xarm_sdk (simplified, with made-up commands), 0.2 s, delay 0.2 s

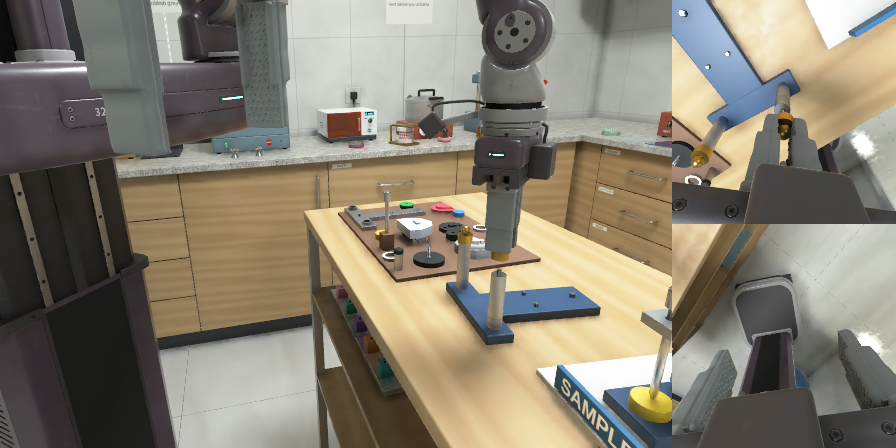R 315 -152 1165, 0 0 -100, 0 -100 0, 94. L 446 171 993, 1 0 -100, -16 -99 0, 12. Base. Camera 489 -351 1187, -42 85 -33, 90 44 -3
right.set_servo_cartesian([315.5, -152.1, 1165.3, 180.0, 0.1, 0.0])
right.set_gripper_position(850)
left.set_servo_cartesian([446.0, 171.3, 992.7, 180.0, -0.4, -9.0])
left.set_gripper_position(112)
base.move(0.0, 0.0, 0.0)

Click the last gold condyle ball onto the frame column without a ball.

right.set_servo_cartesian([315.5, -152.2, 1165.3, 180.0, 0.1, 0.0])
left.set_servo_cartesian([446.7, 172.9, 987.2, 180.0, -0.4, -9.0])
left.set_gripper_position(3)
